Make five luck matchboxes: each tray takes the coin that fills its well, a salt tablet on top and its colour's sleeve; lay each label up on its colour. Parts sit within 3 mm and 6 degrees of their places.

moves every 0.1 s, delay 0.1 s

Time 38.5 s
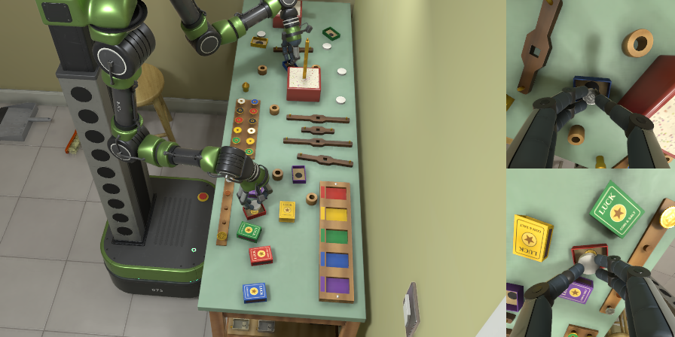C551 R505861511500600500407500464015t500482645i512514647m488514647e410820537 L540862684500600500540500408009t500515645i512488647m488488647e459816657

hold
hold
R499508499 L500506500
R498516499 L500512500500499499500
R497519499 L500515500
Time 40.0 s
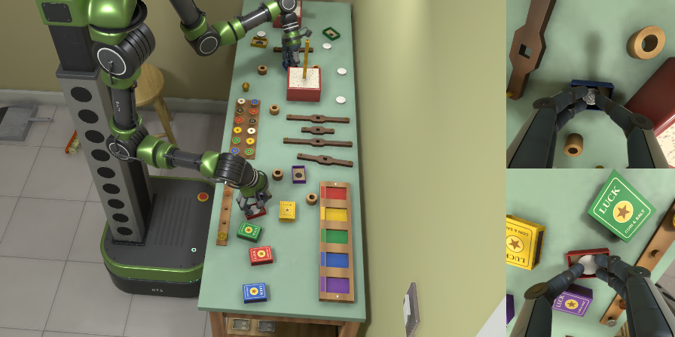C551 R504867510500600500407500463015t500482645i512514647m488514647e409820538 L540868684500600500542499409010t500515645i512488647m488488647e458816657

R499499499t500499500i500505499m500504499 L499498500t500502500i500496499m500497500
R499491500500501499500t500498501i500506500m500505500 L499490499501501500500t500503501i500496500m500496501
R500484500500502499500m500505500 L499482499
R499484500 L499483499500502500500m500498500
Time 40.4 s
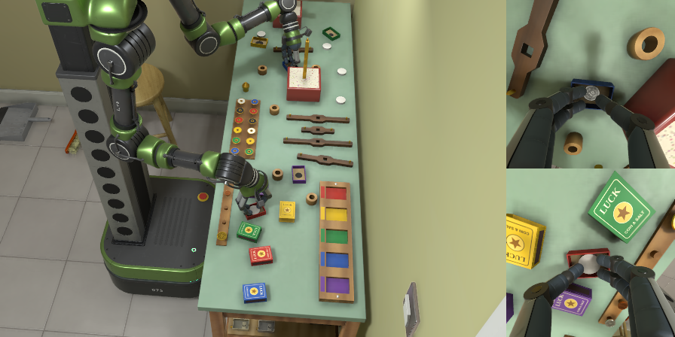C551 R504865510500600500407500463021t500481646i512518646m488518646e409820538 L540866684500600500542500409015t500517646i512485647m488485647e458816657

Ri500501500m500501500 L499488500
hold
hold
hold
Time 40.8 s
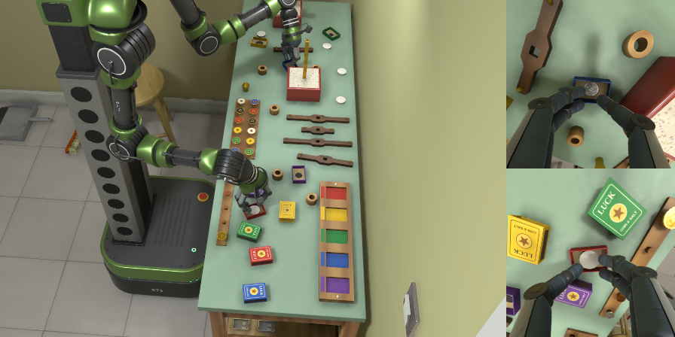C551 R504863510500600500407500464022t500480646i512519646m488519646e409820538 L540863684500600500541500409016t500517646i512484647m488484647e459816657

hold
R495494511499500502500t500494500i500505500m500505500 L508494507500494500500t500508500i500492500m500492500
R491490525498499504500 L519489516500488500500t500514500i500486500m500486500
R483486546497497505500 L536486531500478500500
R475487560497496504500 L550486542500470500500
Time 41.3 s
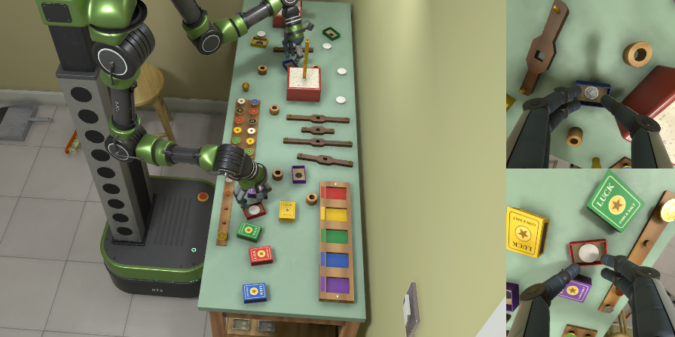C551 R502861516497600498407497463032t500475646i512523646m488523647e406819537 L545861688500600500550500413037t500528646i512474647m488474647e462814660

R463494564499495501500 L560490551501463500500
R454502559502495498500 L563494554501461500500
R454508546504496496500 L563500553501461499500
R462509532504497496500 L559505550501463499500
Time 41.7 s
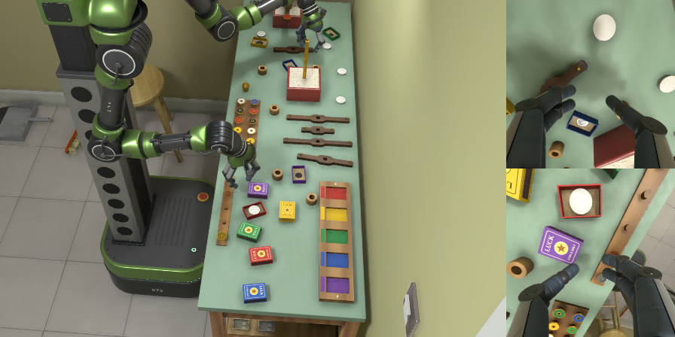C551 R489860537498600498409498458033t500474646i512524646m488524647e390815533 L566859706499600499583500444044t500531646i512470647m488470647e477805669

R476507519 L549509541501469499500
R487504509 L537511531501477499500
L522509518501486499500
L511505509
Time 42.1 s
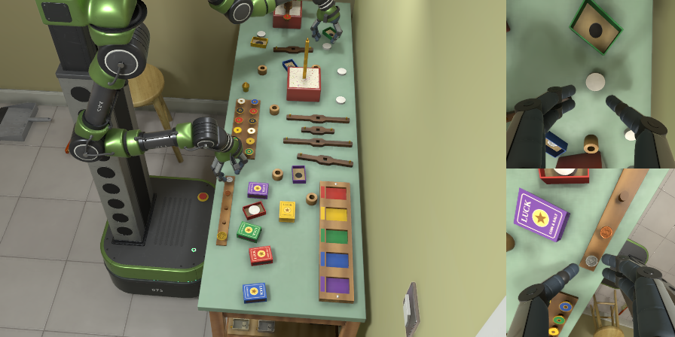C551 R484862540500600500410500457033t500474646i512524646m488524647e382812530 L578862716499600499594501465044t500531646i512470647m488470647e489794677

L503501502501497499500
L500499500
L499499499
hold
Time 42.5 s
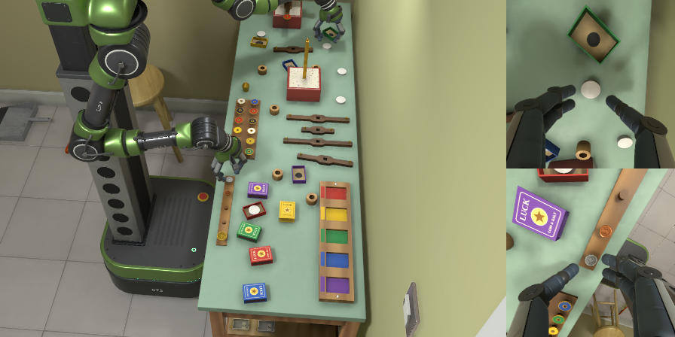C551 R484862540500600500410500457033t500474646i512524646m488524647e382812531 L578863716500600500594500467044t500531646i512470647m488470647e489793677

R500501499t500505500i500496500m500496500 L500500499t500495500i500505500m500504500
R499507500t500506500m500495500 L500507499t500494500m500505500
R498513500t500506500i500495500 L499515500i500505500m500505500
R498515500t500506500i500495500m500495500 L499517500t500494500i500505500m500505500
R498513500t500506500i500496500m500495500 L499514500t500498500i500501500m500501500
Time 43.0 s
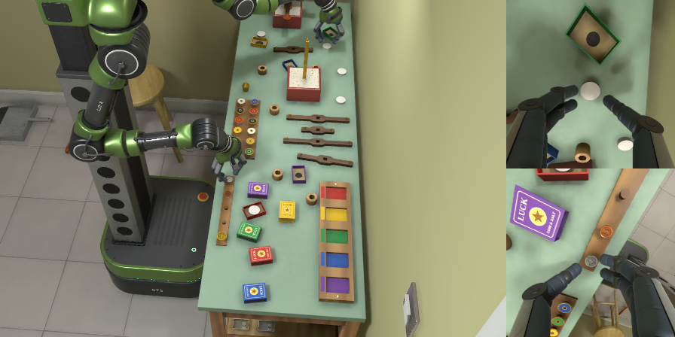C551 R484864540500600500410500457023t500480646i512520646m488520647e382811530 L579866716500600500594500467034t500526646i512475647m488475647e490792678

Rt500506500i500496500m500495500 L499508499t500495498i500503499m500503499
Rt500506500i500495500m500495500 Lt500499500i500502500m500503500
Rt500506500m500495500 L499500499t500496499i500503500
Rt500506500i500495500m500495500 Lt500494498i500505499m500504499
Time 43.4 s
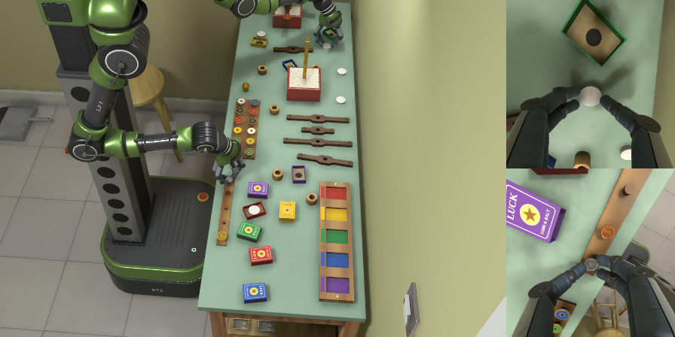C551 R484867541500600500410500457011t500487646i512515646m488514647e382811530 L579869716500600500594500467027t500522645i512478646m488478646e491792678

Rt500506500i500495500m500495500 Lt500501500i500501500m500501500
Rt500505500i500495500m500495500 Lt500502501
Ri500495500m500495500
Rt500501499i500494499m500494499
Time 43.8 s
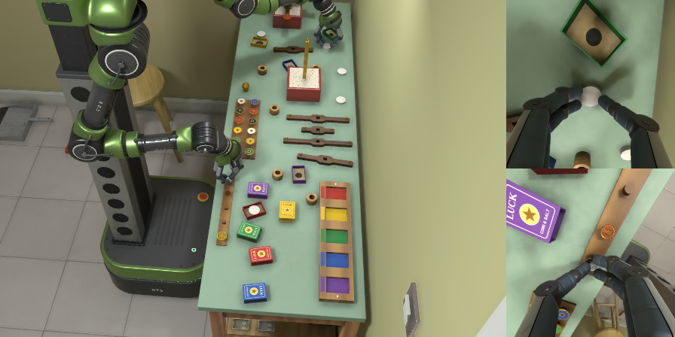C551 R484867541500600500410500457002t500492647i512512647m488510647e382811530 L579869716500600500594500467024t500521645i512480646m488479646e491792678

Ri500493499m500494499
Rt500505498i500497498m500496498
Rt500509497i500495498m500495498
Rt500513495i500492496m500492496 L499498499
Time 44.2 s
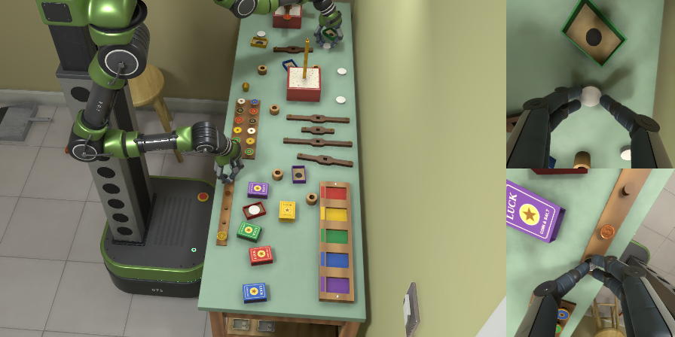C551 R484867541500600500410500457002t500490647i512510647m488509648e382811530 L579869716500600500594500467025t500522646i512480646m488479646e491792678

Rt500514494i500491496m500491496
R499501499
hold
hold
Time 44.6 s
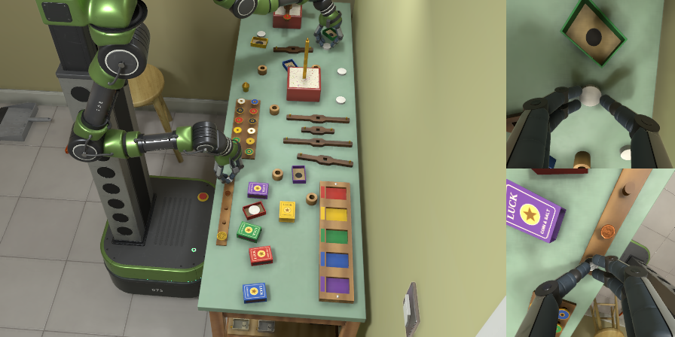C551 R484867541500600500410500457002t500491647i512511647m488508647e382811530 L578869716500600500594500467025t500522646i512480646m488479646e491792678

Lt500494500i500504500m500504500
hold
Lt500494500i500505500m500504500
Lt500494500i500505500m500505500
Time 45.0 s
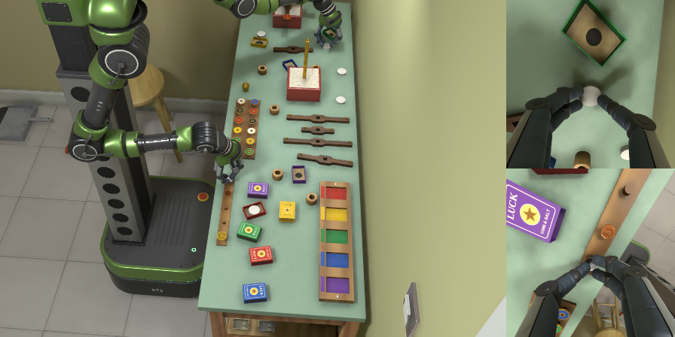C551 R484867541500600500410500457002t500491647i512511647m488508647e382811530 L578869716500600500594500467017t500517646i512483646m488483646e491792678

Lt500494500i500505500
Lt500499500i500501500m500499500
Lt500495498i500503499m500503499
Lt500492496i500506498m500506498
Lt500489495i500508497m500508497
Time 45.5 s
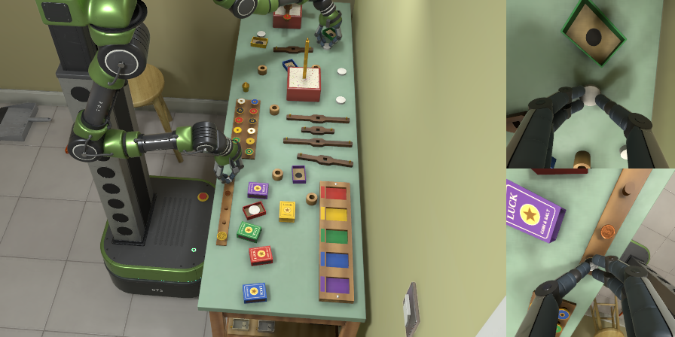C551 R484867541500600500410500457002t500491647i512511647m488508647e382811530 L579868716500600500594500467015t500515646i512484647m488483647e491792678

hold
hold
hold
R499494499 L499486499
R501487499500499500500 L498475498500501500500
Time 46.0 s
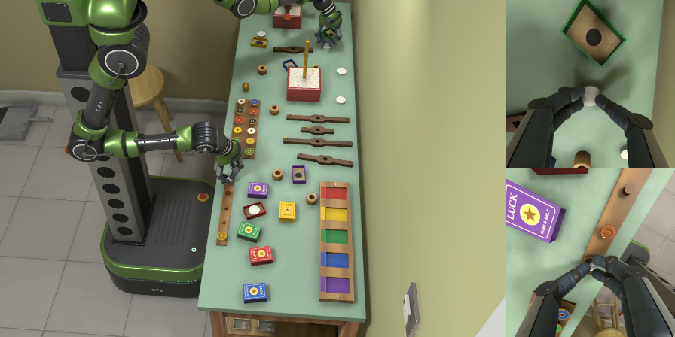C551 R484867541500600500410500457002t500491647i512511647m488508647e382811530 L578868716500600500594500467015t500515646i512483647m488483647e491792678

R510482501500494500500 L490469492500505499500
R523480502500486500500 L479473482500512500500
R542482505500476500500 L462479468500522500500
R558484506501466500500 L449483457500530500500
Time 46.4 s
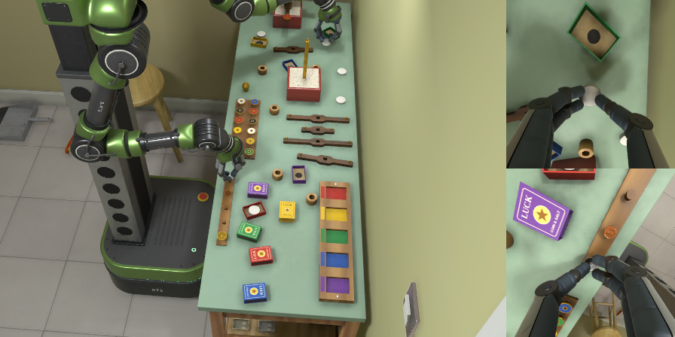C551 R488862541500600499414500450002t500491647i512511647m488508647e389815531 L575860714500600500592500461015t500515646i512483647m488483647e484799674

R570488508501460500500 L439489448500536500500
R576491508501456500500 L435494444500539500500
R577494509501455499500 L435500444500540501500
R577497509501455499500 L438505447500538501500
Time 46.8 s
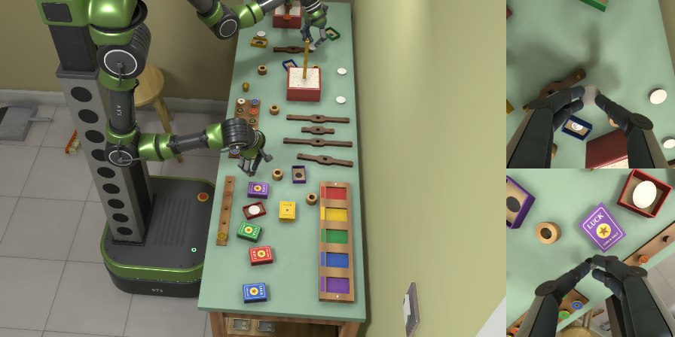C551 R509859544499600500441499419002t500491647i512511647m488508647e419821532 L558857699501600501571500430015t500515646i512483647m488483647e469811664

R575501509501457499500 L448509456499531501500
R571505509500459500500 L460511467499524501500
R558508508500466500500 L476509480
R544510506500474500500 L487506490499508501500
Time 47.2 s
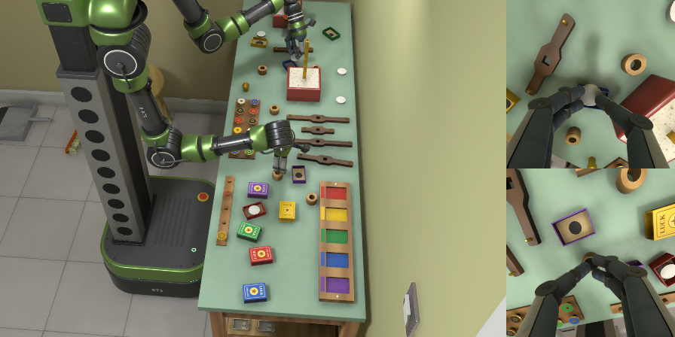C551 R532860546499600500484499401002t500491647i512511647m488508647e448818531 L542860685501600501545500411015t500515646i512483647m488483647e459816657

R525507503501485499500
R512504501
hold
hold
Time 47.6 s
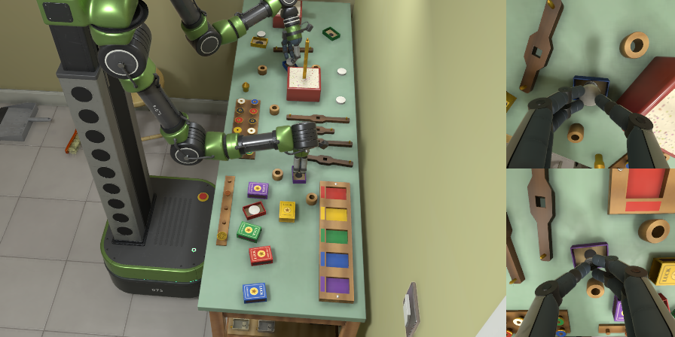C551 R541862548500600500501500400002t500491647i512511647m488508647e456816531 L540861684500600500541500409015t500515646i512483647m488483647e459816657

hold
R499500500500500500500
hold
hold
R499507499 L500507499
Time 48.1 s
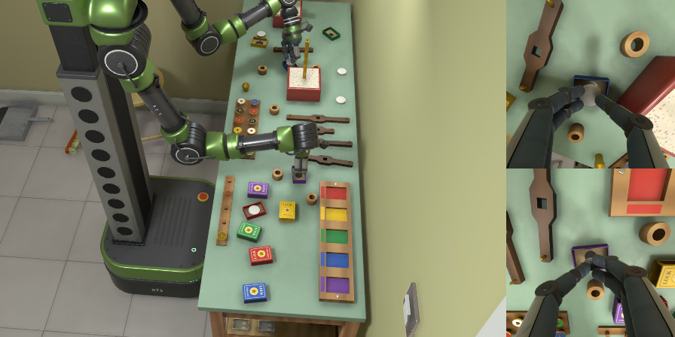C551 R541862548500600500502500400002t500491647i512511647m488508647e456816531 L540861684500600500541500409015t500515646i512483647m488483647e459816657

R499513499 L500515499
R499517499 L500519499
R499514500 L499516499
R499509500 L499510499
